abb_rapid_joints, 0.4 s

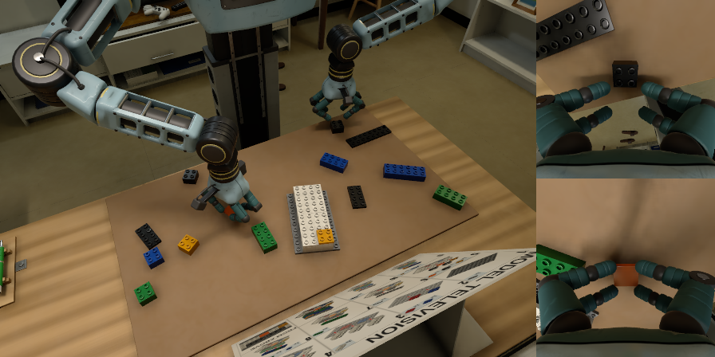R joints 60 54 -92 109 -116 71 30, 400 -212 26, 1 1 -100, -88 -48 -1, 20, tips 19 -17 109, 19 18 109, -19 18 109, -19 -18 109. L joints 67 53 -119 140 -137 73 -8, 218 154 34, 0 0 -100, -28 -96 0, 33, tips 19 25 109, 19 -25 109, -19 -25 109, -19 25 109. Torso joints 739. Base. Camera 879 -294 682, -62 22 -75, 39 92 -5
T_ROB_R: MoveAbsJ [60.3,54.5,-91.9,108.6,-115.8,71.0,29.8], vmax, fine, tool0;
T_ROB_R: g_MoveTo 19.7;
T_ROB_R: Set_thumb [18.5,-17.5,109.2];
T_ROB_R: Set_index [18.6,18.4,109.4];
T_ROB_R: Set_middle [-18.6,18.4,109.2];
T_ROB_R: Set_ring [-18.6,-17.6,109.1];
T_ROB_L: MoveAbsJ [67.2,52.9,-119.1,139.5,-137.0,73.1,-8.4], vmax, fine, tool0;
T_ROB_L: g_MoveTo 32.9;
T_ROB_L: Set_thumb [18.6,24.6,109.4];
T_ROB_L: Set_index [18.6,-24.5,109.2];
T_ROB_L: Set_middle [-18.6,-24.9,109.3];
T_ROB_L: Set_ring [-18.6,24.6,109.4];
Set_torso [738.6];
Set_base [0.0,0.0,0.0];

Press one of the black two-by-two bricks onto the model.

T_ROB_R: MoveAbsJ [67.8,34.5,-92.6,95.5,-110.2,77.0,10.6], vmax, fine, tool0;
T_ROB_R: g_MoveTo 4.9;
T_ROB_R: Set_thumb [18.5,-10.5,104.2];
T_ROB_R: Set_index [18.6,6.4,102.4];
T_ROB_R: Set_middle [-18.6,7.4,102.2];
T_ROB_R: Set_ring [-18.6,-7.6,103.2];
T_ROB_L: MoveAbsJ [67.1,53.0,-119.1,139.5,-137.1,73.1,-8.4], vmax, fine, tool0;
T_ROB_L: g_MoveTo 32.4;
T_ROB_L: Set_thumb [18.6,24.2,109.5];
T_ROB_L: Set_index [18.6,-24.6,109.0];
T_ROB_L: Set_middle [-18.6,-25.8,109.6];
T_ROB_L: Set_ring [-18.6,24.5,109.5];
